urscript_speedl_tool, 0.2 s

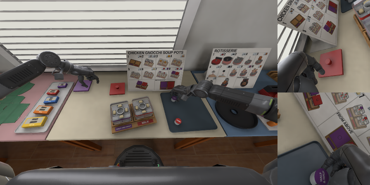R 260 553 383, 0 100 0, -52 0 86, 17, tips 15 24 124, 15 70 125, 6 43 73, -10 40 65, -21 39 58. L -294 425 402, 0 100 1, -86 1 -51, 33, tips 15 -13 124, 15 -80 125, 6 -43 74, -10 -41 66, -21 -39 60. Base. Head -1 50. Camera 587, 0 79 62, 100 0 0

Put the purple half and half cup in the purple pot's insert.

speedl(in_tool([-0.001, 0.004, -0.009, 0.00, 0.00, 0.00]), a=5) # right
rq_move(252) # right
set_thumb([0.000, 0.005, -0.001]) # right
set_index([0.001, -0.006, -0.001]) # right
set_middle([-0.004, 0.000, -0.006]) # right
set_ring([0.000, 0.000, -0.005]) # right
set_little([0.000, 0.000, 0.000]) # right
speedl(in_tool([0.000, 0.000, 0.000, 0.00, 0.00, 0.00]), a=5) # left
rq_move(166) # left
set_thumb([0.000, 0.000, 0.000]) # left
set_index([0.000, 0.000, 0.000]) # left
set_middle([0.000, 0.000, 0.000]) # left
set_ring([0.000, 0.000, 0.000]) # left
set_little([0.000, 0.000, 0.000]) # left
set_base([0.000, 0.000, 0.00])
set_head([0.00, 0.00])
